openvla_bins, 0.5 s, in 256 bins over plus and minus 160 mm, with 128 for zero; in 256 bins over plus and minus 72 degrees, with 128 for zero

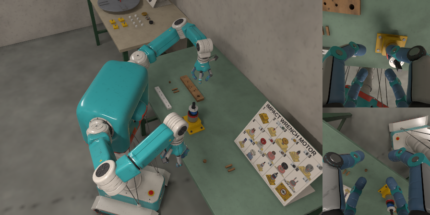R 55 206 1168, 2 68 73, -31 -69 65, 51, tips 0 -32 123, 33 0 123, 0 32 123, -33 0 123. L 221 -161 1594, 2 69 73, 97 17 -19, 44, tips 0 29 123, 29 0 123, 0 -29 123, -29 0 123. Base. Camera 1329, -2 -68 -73

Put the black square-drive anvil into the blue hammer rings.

128 128 128 128 128 128 104 128 128 128 128 128 128 128 128 128 128 128 128 130 123 130 128 128 128 90 128 128 128 128 128 128 128 128 128 128 128 128 128 128 128
